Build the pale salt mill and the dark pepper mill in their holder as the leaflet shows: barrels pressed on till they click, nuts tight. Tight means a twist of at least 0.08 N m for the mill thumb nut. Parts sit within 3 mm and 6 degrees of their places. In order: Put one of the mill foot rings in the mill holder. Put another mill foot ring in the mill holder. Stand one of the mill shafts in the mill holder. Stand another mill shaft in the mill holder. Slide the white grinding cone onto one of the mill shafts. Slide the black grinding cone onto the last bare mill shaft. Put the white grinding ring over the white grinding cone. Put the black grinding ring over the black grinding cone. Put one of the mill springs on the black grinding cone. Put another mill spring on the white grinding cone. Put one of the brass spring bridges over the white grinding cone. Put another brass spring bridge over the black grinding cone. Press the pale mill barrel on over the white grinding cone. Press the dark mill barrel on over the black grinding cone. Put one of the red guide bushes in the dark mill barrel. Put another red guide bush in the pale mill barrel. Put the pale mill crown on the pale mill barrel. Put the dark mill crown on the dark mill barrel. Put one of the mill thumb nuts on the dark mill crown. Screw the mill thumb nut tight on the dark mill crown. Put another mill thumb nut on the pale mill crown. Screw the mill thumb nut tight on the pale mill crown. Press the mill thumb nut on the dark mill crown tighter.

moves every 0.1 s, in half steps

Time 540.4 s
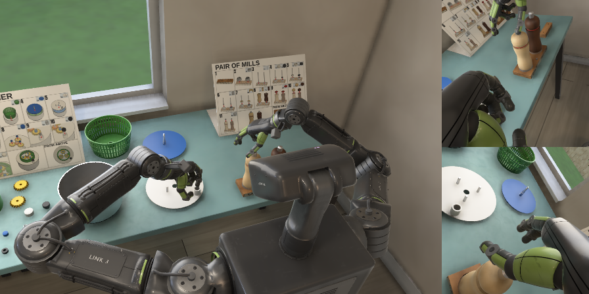C543 R547724490499600499413500549046t562551613i526615619m506609628r489548601l478539577e633709458 L501718433536592485461500408014t518474607i517432608m506456574r490460566l478461559e425684360

Rt495552461m498538481r494596498l481578513
Rt486530477i500512489m499517488r498560477l486563487
Rt492511492i500505495m500510490
Rt494504498i500503497r500505494l500510492
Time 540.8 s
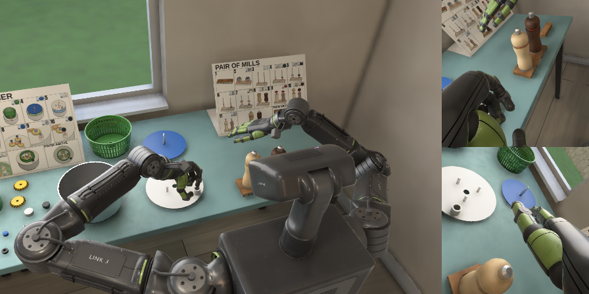C543 R547724490499600499413499549029t560602575i527642598m504650605r482644599l459620587e633709458 L501718433536592485461500408014t518474607i517432608m506456574r490460566l478461559e425684360

R500500497503498503500t496502500l501503497
R499506498506496511500t496502500r500501499
R494514499511492520500
R490524498517488530500l500499501
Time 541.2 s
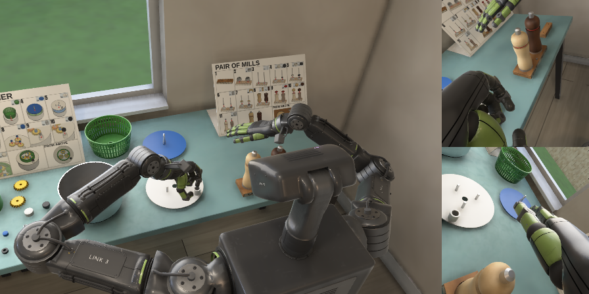C543 R545726490488599505411487544030t556604575i527643597m505653602r482645597l461620589e636712456 L501718433536592485461500408014t518474607i517432608m506456574r490460566l478461559e425684360

R487532497519486539500t502500500l499502497
R486538499520484543500
R484538500517486537500t501500500
R483538501513490528500t499501500
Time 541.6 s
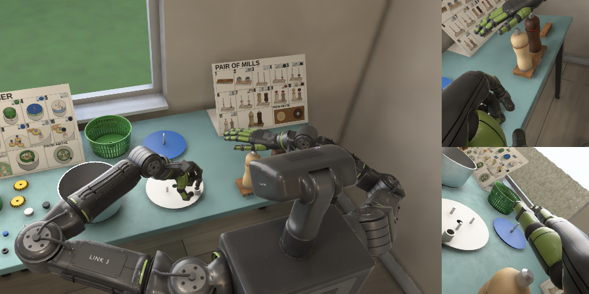C543 R541733491462592514414460532030t557603574i527643597m505653602r482645597l460620589e645723447 L501718433536592485461500408014t518474607i517432608m506456574r490460566l478461559e425684360

R484536503507494518500
R487532500t500500499
R492526499t499500500
R496518498
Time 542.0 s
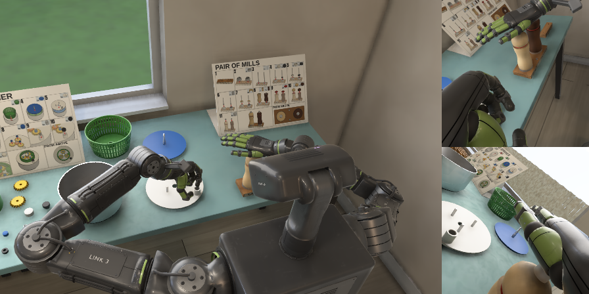C543 R538741491455588515417452529030t556604574i527643597m505653602r482645597l460620589e645728444 L501718433536592485461500408014t518474607i517432608m506456574r490460566l478461559e425684360

R500510497
hold
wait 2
R502498499
R502502499
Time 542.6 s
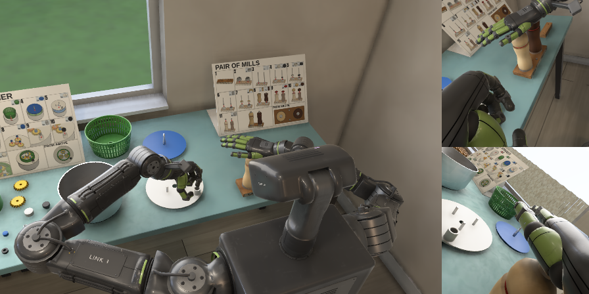C543 R538742491455588516417452529030t556604574i527643597m505653602r482645597l460620588e645728444 L501718433536592485461500408014t518474607i517432608m506456574r490460566l478461559e425684360

R500506497
R500508497
hold
R500502500
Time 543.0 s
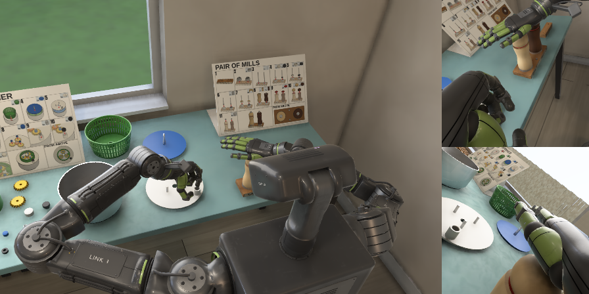C543 R538743491455588516417452529030t556604574i527643597m505653602r482645597l460620588e645729443 L501718433536592485461500408014t518474607i517432608m506456574r490460566l478461559e425684360

hold
R500498497
hold
hold
R502502499500498503500
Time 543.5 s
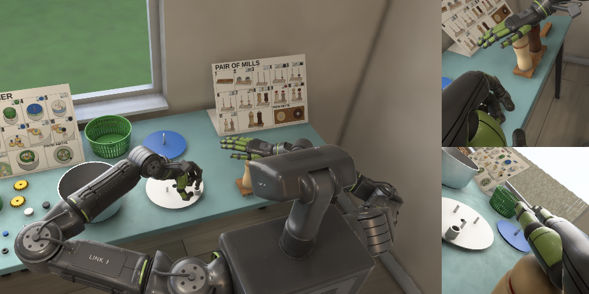C543 R538743491455588515417452529030t556604574i527643597m505653602r482645597l460621588e645729443 L501718433536592485461500408014t518474607i517432608m506456574r490460566l478461559e425684360

R502506499l500502497
R503510500500500500500
R502512499
R502516499
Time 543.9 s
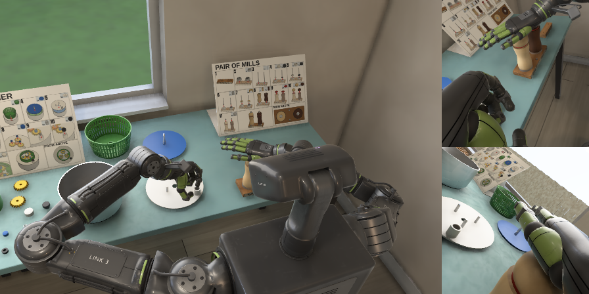C543 R538745492454587515417451529030t556604574i527643597m505653602r482645597l461620588e645730443 L501718433536592485461500408014t518474607i517432608m506456574r490460566l478461559e425684360

R500520497
R500524497
R500530497
R500536500497508500500
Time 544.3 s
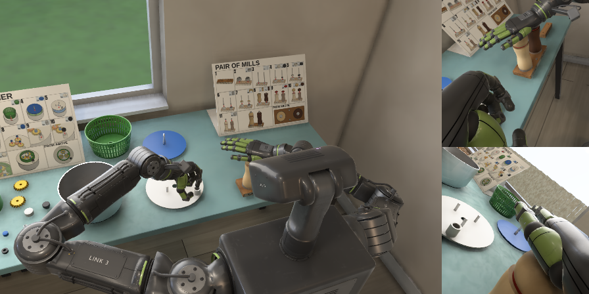C543 R538745492454587517418452529030t556604574i527643597m505653602r482645597l461620588e645730443 L501718433536592485461500408014t518474607i517432608m506456574r490460566l478461559e425684360

R501540502497522500500
R501542504497532500500
R502544506497538503500
R502546506497538503500
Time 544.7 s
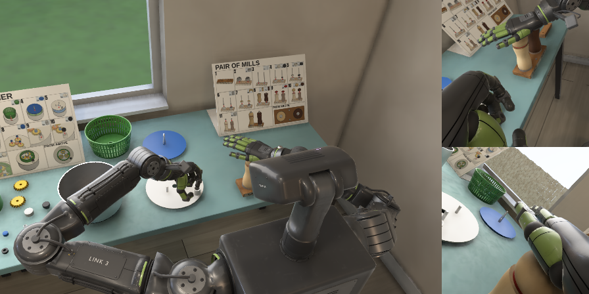C543 R539745494460587527427452548030t555604574i527643597m505653602r482645597l461620588e643735440 L501718432536592485461500408014t518474607i517432608m506456574r490460566l478461559e425684360

R503546507497538503500
R503548510497540503500
R505548509497540503500
R505548509497540503500
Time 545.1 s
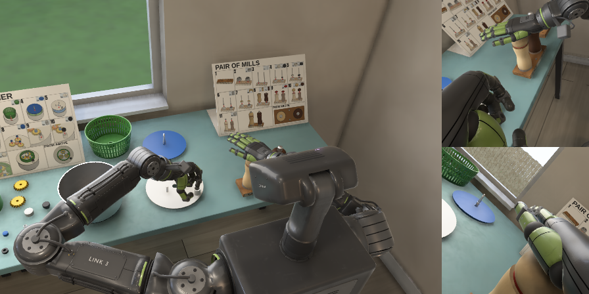C543 R540746495469588536442452566030t555604574i527643597m505653602r482645597l461621588e636744437 L501718432536592485461500408014t518474607i517432608m506456574r490460566l478461559e425684360

R505546509498540504500
R506546511500540503500
R508546509500540503500
R508546509500540503500
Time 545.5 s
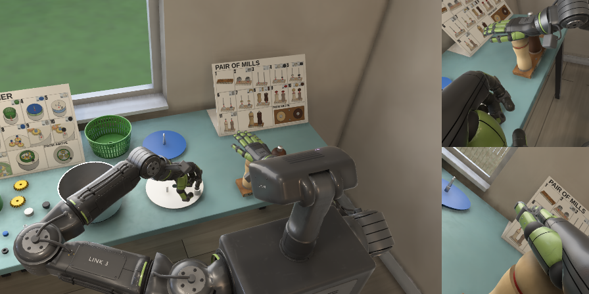C543 R542746497480588543463452580030t555604574i527643597m505653602r482645597l461621588e625752433 L501718432536592485461500408014t518474607i517432608m506456574r490460566l478461559e425684360

R508544509500542503500
R509544508500542503500
R509544508501540502500
R508542507501532502500
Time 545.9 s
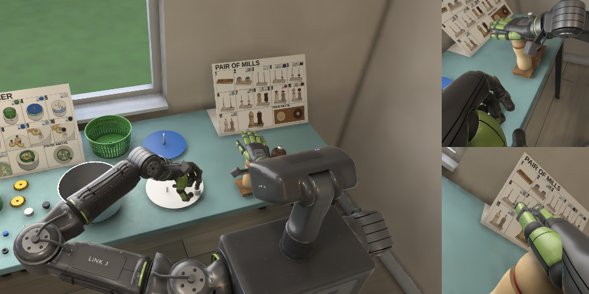C543 R544746498492588546487453587030t555604574i527643597m505653602r482645597l461621588e612757430 L501718432536592485461500408014t518474607i517432608m506456574r490460566l478461559e425684360

hold
R503542503503506500500
hold
Rl500499501
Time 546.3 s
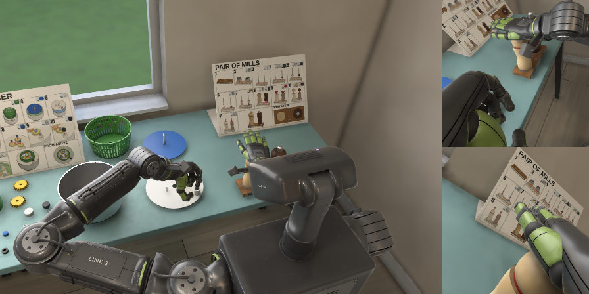C543 R544746498494588546490453588030t555604574i527643597m505653602r482645597l461621588e609757430 L501717432536592485461500408014t518474607i517432608m506456574r490460566l478461559e425684360

R501510504500500500500l499502497
R501524504501502502500
R501528504
R502520496
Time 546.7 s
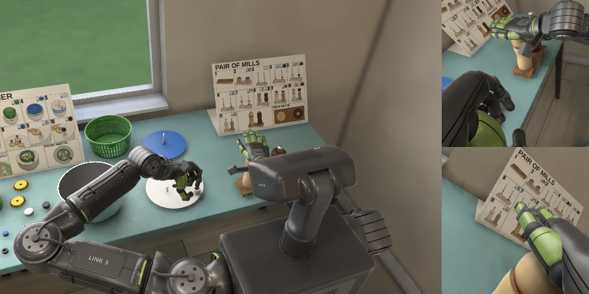C543 R544746499494589546491454588030t555604574i527643597m505653602r482645597l460620588e609757430 L501718433536592485461500408014t518474607i517432608m506456574r490460566l478461559e425684360

R500508497
R500492500
R501472502l500502497
R503452500
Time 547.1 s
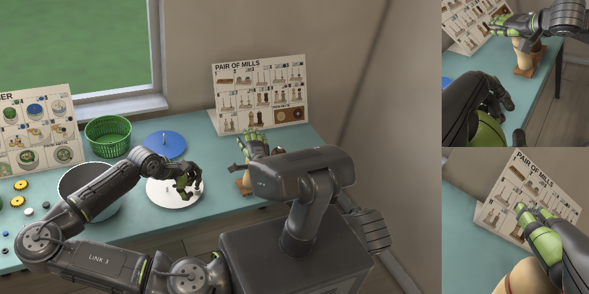C543 R544742499494589546491453588030t555604574i527643597m505653602r482645597l460621588e607757431 L500718433536592484461500408014t518474607i517432608m506456574r490460566l478461559e425684360

R502452496
R502474496503500500500
hold
hold
hold
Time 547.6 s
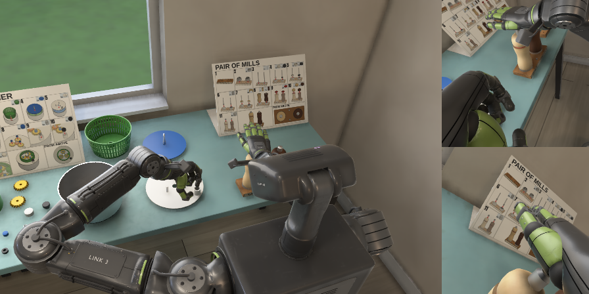C543 R544737499494588547491452587030t555604574i527643597m505653602r482645597l461620588e605755433 L500718433536592485461500408014t518474607i517432608m506456574r490460566l478461559e425684360

hold
R503498497500494500500
R502498496500484500500
R499498496500472500500
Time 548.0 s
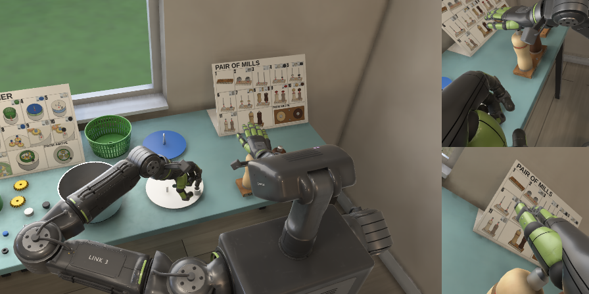C543 R543737498490588547484452586030t555604574i527643597m505653602r482645597l461620588e607755433 L500718433536592485461500408014t518474607i517432608m506456574r490460566l478461559e425684360

R498500494500462500500e557492503
R498500494500452500500
R498500494500446500500
R498500494500450503500
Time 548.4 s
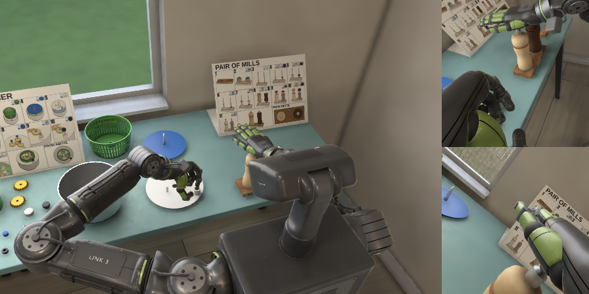C543 R542738497475588540454452575030t555604574i527643597m505653602r482645597l461621588e621752434 L501718433536592485461500408014t518474607i517432608m506456574r490460566l478461559e425684360

R497500493500460503500
R494504492498472501500
R495506494500484500500
R495510494500492500500
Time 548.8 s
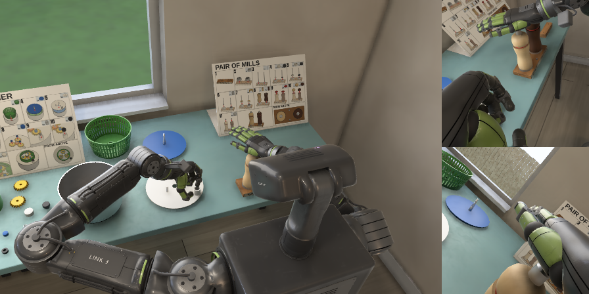C543 R540739495468588535441452565030t555604574i527643597m505653602r482645597l461621588e628749435 L501718433536592485461500408014t518474607i517432608m506456574r490460566l478461559e425684360

R498512494
R500512497
R502510499
hold
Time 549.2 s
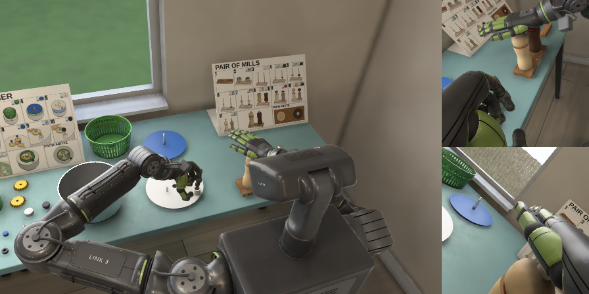C543 R540742495468588535441453565030t555604574i527643597m505653602r482645597l461621588e629750434 L501718433536592485461500408014t518474607i517432608m506456574r490460566l478461559e425684360

hold
hold
R500500497
R500504497
R502506499
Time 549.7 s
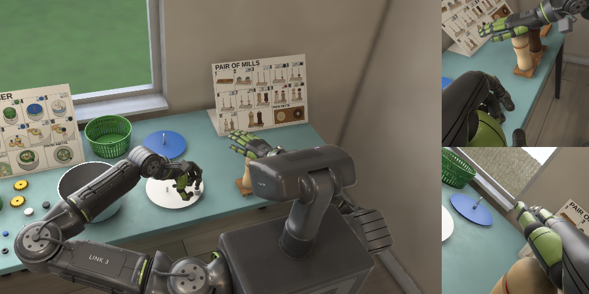C543 R540742495467588535441452565030t555604574i527643597m505653602r482645597l461621588e629750433 L501718433536592485461500408014t518474607i517432608m506456574r490460566l478461559e425684360

R502508499
R502506499l500499501
Rl499502497
R502498499501500502500
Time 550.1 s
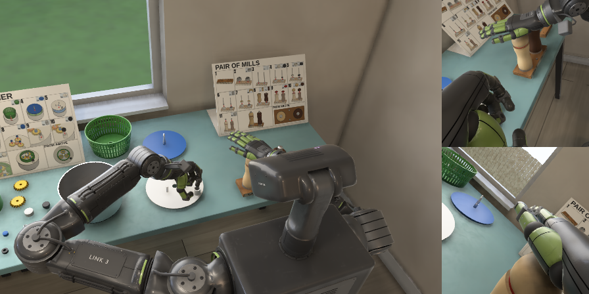C543 R540744495467588535441452565030t555604574i527643597m505653602r482645597l461620589e629751433 L501718433536592485461500408014t518474607i517432608m506456574r490460566l478461559e425684360

hold
hold
R500500500
R500506500l500502497
R502512499
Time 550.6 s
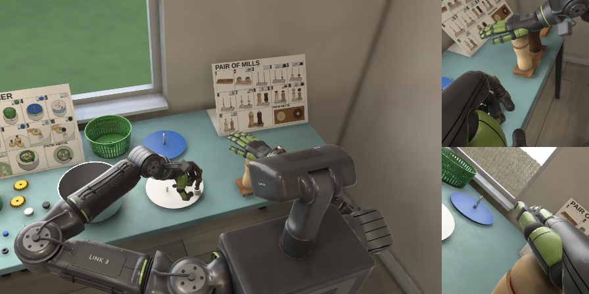C543 R540744495467588535441452565030t555604574i527643597m505653602r482645597l460621588e629751432 L501718433536592485461500408014t518474607i517432608m506456574r490460566l478461559e425684360

R502512499
R502514499
R502520499
R503524500
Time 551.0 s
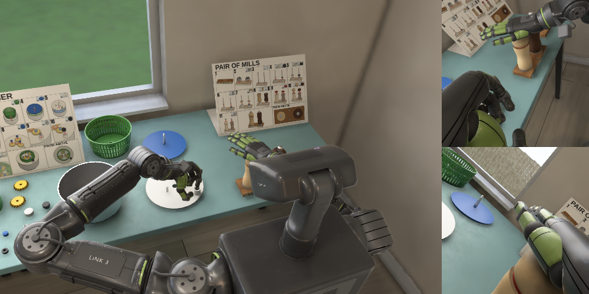C543 R540745495467587536441451565030t555604574i527643597m505653602r482645597l461620588e630751432 L501718433536592485461500408014t518474607i517432608m506456574r490460566l478461559e425684360

R503530500
R501534502
R501540502
R500542500
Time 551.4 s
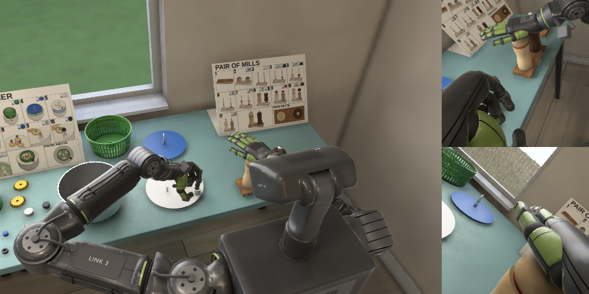C543 R540745495467587536441451564030t555604574i527643597m505653602r482645597l461620588e630751432 L501718433536592485461500408014t518474607i517432608m506456574r490460566l478461559e425684360

R500544500
R501546502
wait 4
R500548503
hold
R501550502
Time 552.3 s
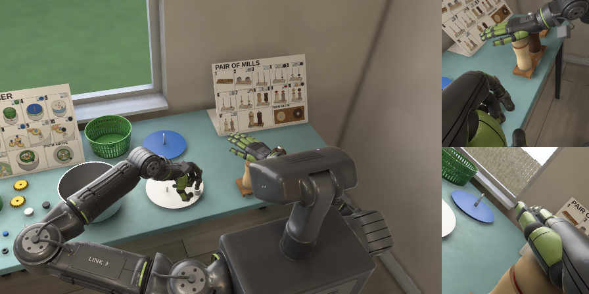C543 R540746495468588536441452565030t555604574i527643597m505653602r482645597l461621588e630751432 L501717432536592485461500408014t518474607i517432608m506456574r490460566l478461559e425684360

hold
R500550503
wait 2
R501550504498510504500
R502552506497522503500
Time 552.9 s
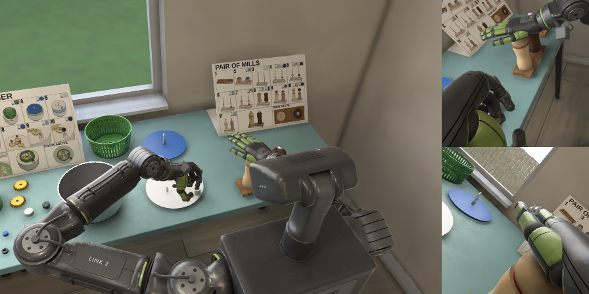C543 R540746495470588537444452567030t555604574i527643597m505653602r482645597l461621588e629752431 L501717432536592485461500408014t518474607i517432608m506456574r490460566l478461559e425684360

R503552507497526503500
R503552507498526504500
R503552507500528503500
R506552508498528501500
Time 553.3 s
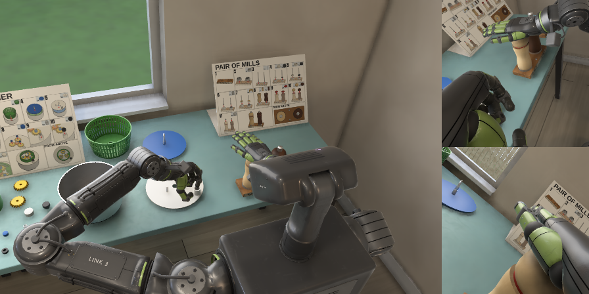C543 R541746497477588542458453577030t555604574i527643597m505653602r482645597l461621588e621757428 L501717432536592485461500408014t518474607i517432608m506456574r490460566l478461559e425684360

R506552508498528501500
R506550508500528503500
R505550506500528503500l500499500
R505550506500528503500
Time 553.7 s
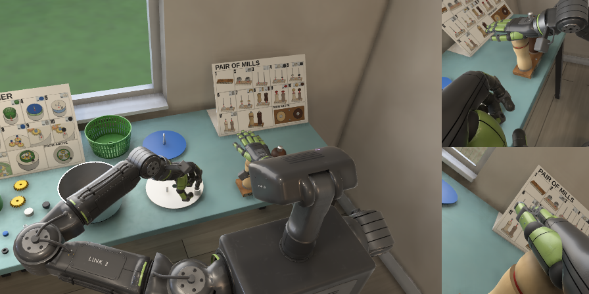C543 R543746497485588544473453584030t555604574i527643597m505653602r482645597l461620589e612760426 L501717432536592485461500408014t518474607i517432608m506456574r490460566l478461559e425684360

R504550505501518502500l499502497
Rl499504495
hold
R501550504
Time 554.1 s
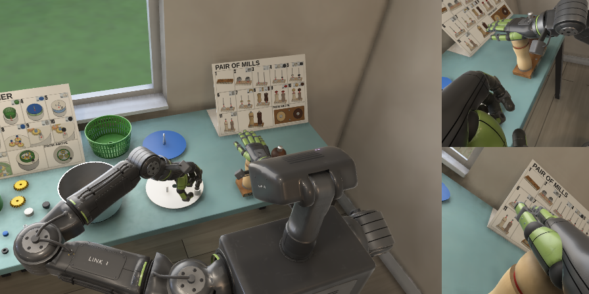C543 R543746498487588545477453585030t555604574i527643597m505653602r482645597l461620589e609760425 L501717432536592485461500408014t518474607i517432608m506456574r490460566l478461559e425684360

hold
R501546504
R501538504
R501530504
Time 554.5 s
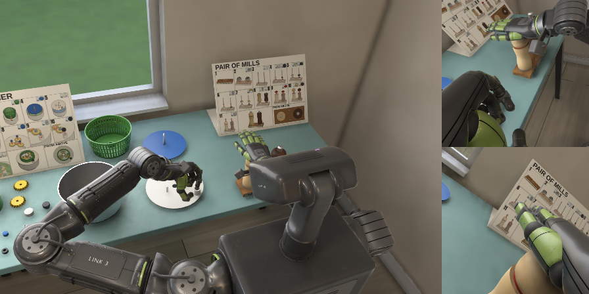C543 R543746498488589545477454586030t555604574i527643597m505653602r482645597l461620588e608760425 L501718432536592485461500408014t518474607i517432608m506456574r490460566l478461559e425684360

R500520503501502502500
R501504502
R501488502
R503466500
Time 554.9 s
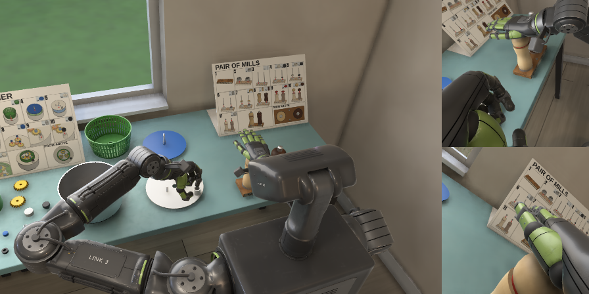C543 R543744498488589544477454586030t555604574i527643597m505653602r482645597l461620588e607760426 L500718433536592485461500408014t518474607i517432608m506456574r490460566l478461559e425684360

R503448500
R503462497e494486521
hold
hold
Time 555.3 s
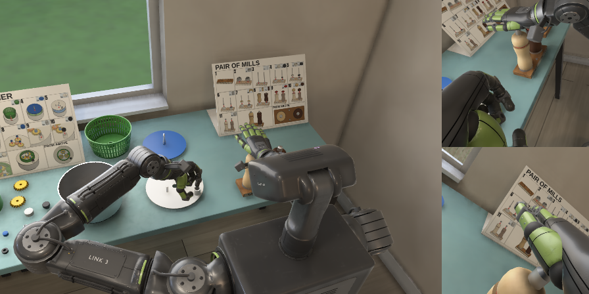C543 R543738498488588545478453586030t555604574i527643597m505653602r482645597l460621588e606758429 L500718433536592485461500408014t518474607i517432608m506456574r490460566l478461559e425684360

hold
R513494503500496500500
R528492509500490500500
R558490517501478502500
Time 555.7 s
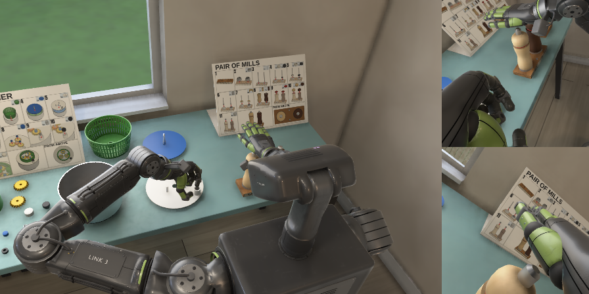C543 R546737499485588544473453584030t555604574i527643597m505653602r482645597l460621588e609757430 L500718433536592485461500408014t518474607i517432608m506456574r490460566l478461559e425684360

R583494526501470502500
R588498526501474502500
R574506522501480502500
R547516513
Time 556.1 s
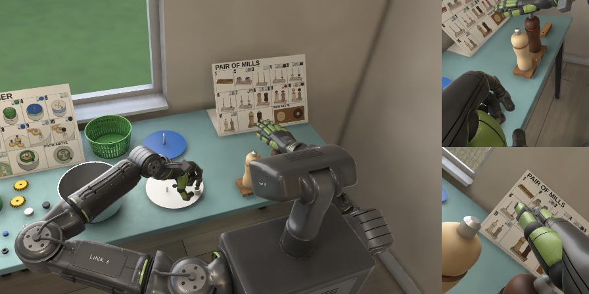C543 R563738505477588542459452577030t555604574i527643597m505653602r482645597l460621588e630754429 L501718433536592485461500408014t518474607i517432608m506456574r490460566l478461559e425684360

R522522505
R506520501l500499501
R503514500l500502497
R502506499
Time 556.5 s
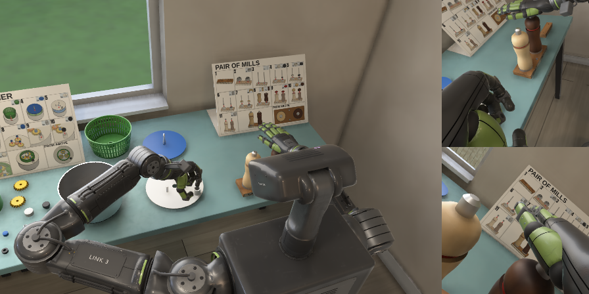C543 R564742506477588542459452577030t555604574i527643597m505653602r482645597l461620589e633754425 L501718433536592485461500408014t518474607i517432608m506456574r490460566l478461559e425684360

hold
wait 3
R499498498
hold
R500498497
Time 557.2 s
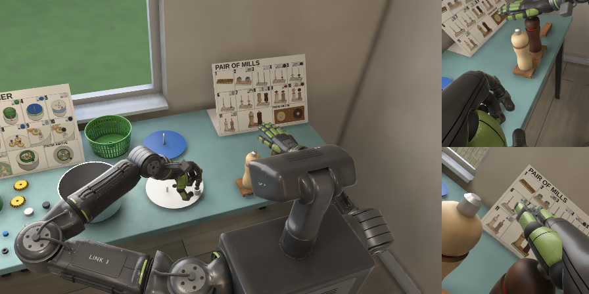C543 R564742506477588542459452578030t555604574i527643597m505653602r482645597l461621588e633754425 L501718433536592485461500408014t518474607i517432608m506456574r490460566l478461559e425684360

hold
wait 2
R502502499
R502506499
R502508499
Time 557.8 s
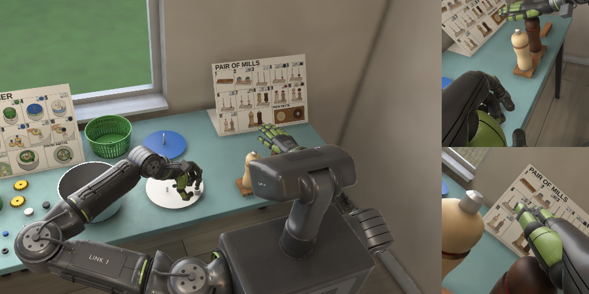C543 R564743506477588542459452578030t555604574i527643597m505653602r482645597l461621588e633755425 L501718433536592485461500408014t518474607i517432608m506456574r490460566l478461559e425684360

R500506497500498500500
R500504497
R502500499
hold
hold
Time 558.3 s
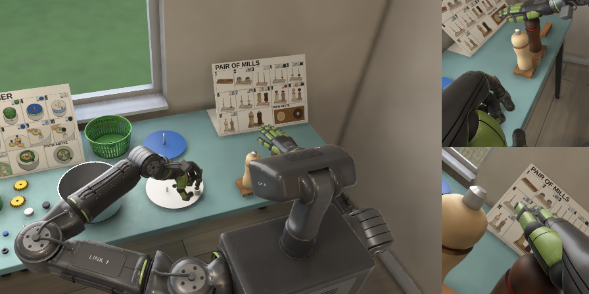C543 R564744506476588542458452577030t555604574i527643597m505653602r482645597l461621588e634755424 L501718433536592485461500408014t518474607i517432608m506456574r490460566l478461559e425684360

hold
Rl500499501
R500504500l499502497
R500510500
R502512499
R502512499
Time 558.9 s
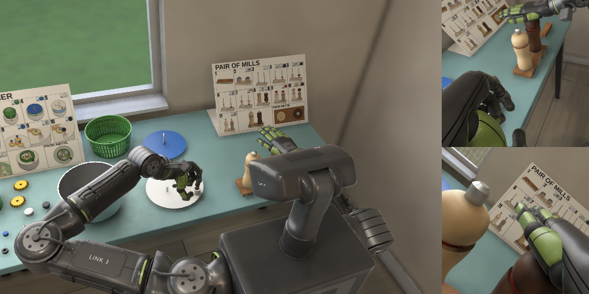C543 R564745506476588542458452577030t555604574i527643597m505653602r482645597l461621588e634755423 L501718433536592485461500408014t518474607i517432608m506456574r490460566l478461559e425684360

R503516500
R503522500
R503528500
R501532502
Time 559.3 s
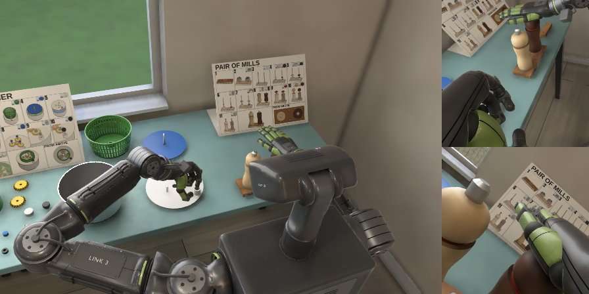C543 R565745506476587543458451577030t555604574i527643597m505653602r482645597l460621588e634755423 L501718433536592485461500408014t518474607i517432608m506456574r490460566l478461559e425684360

R501538502
R501540502
R501544502
hold
R498544501
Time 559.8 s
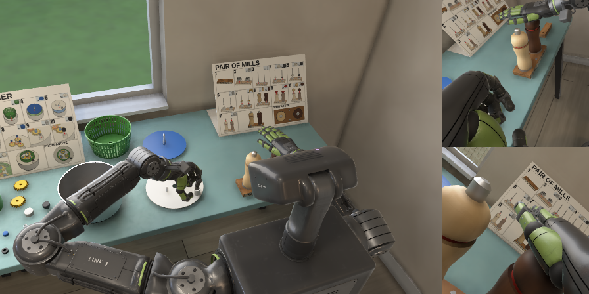C543 R565746506477588542458452577030t555604574i527643597m505653602r482645597l460621588e634755423 L501718432536592485461500408014t518474607i517432608m506456574r490460566l478461559e425684360

hold
hold
R500544503l500499501
R500546503l500502497
hold
R500548503
R500550503
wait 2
R501550504498512504500
